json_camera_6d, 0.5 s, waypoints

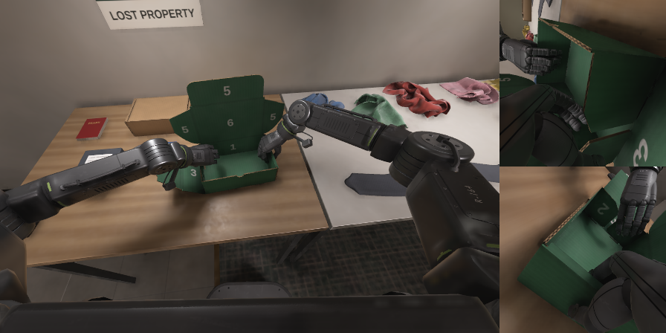R 70 -24 663, 5 58 81, -98 16 -6, 4, tips 14 30 103, 18 46 106, 3 48 104, -10 48 102, -23 50 91. L -153 -19 638, -17 0 98, -98 9 -17, 39, tips 12 -12 105, 18 -63 105, 3 -64 105, -11 -64 102, -23 -66 92. Base. Head -1 53. Camera 553, 0 -60 -80
{"right": {"position": [0.070, -0.024, 0.663], "rotation": [0.170, 0.794, -0.583, -0.984, 0.165, -0.062], "gripper": 0.004, "thumb": [0.014, 0.030, 0.103], "index": [0.018, 0.046, 0.106], "middle": [0.003, 0.048, 0.104], "ring": [-0.010, 0.048, 0.102], "little": [-0.023, 0.050, 0.091]}, "left": {"position": [-0.153, -0.019, 0.638], "rotation": [0.093, 0.996, 0.015, -0.980, 0.094, -0.174], "gripper": 0.039, "thumb": [0.012, -0.012, 0.105], "index": [0.018, -0.063, 0.105], "middle": [0.003, -0.064, 0.105], "ring": [-0.011, -0.064, 0.102], "little": [-0.023, -0.066, 0.092]}, "base": [0.000, 0.000, 0.000], "head": [-0.015, 0.930]}

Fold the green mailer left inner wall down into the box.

{"right": {"position": [0.070, -0.024, 0.664], "rotation": [0.169, 0.795, -0.583, -0.984, 0.165, -0.061], "gripper": 0.000, "thumb": [0.017, 0.057, 0.089], "index": [0.016, 0.025, 0.095], "middle": [0.004, 0.040, 0.101], "ring": [-0.010, 0.045, 0.101], "little": [-0.023, 0.050, 0.091]}, "left": {"position": [-0.153, -0.044, 0.607], "rotation": [0.107, 0.975, -0.195, -0.993, 0.095, -0.071], "gripper": 0.036, "thumb": [0.013, -0.015, 0.105], "index": [0.018, -0.064, 0.105], "middle": [0.003, -0.063, 0.105], "ring": [-0.011, -0.064, 0.102], "little": [-0.023, -0.066, 0.092]}, "base": [0.000, 0.000, 0.000], "head": [-0.016, 0.930]}
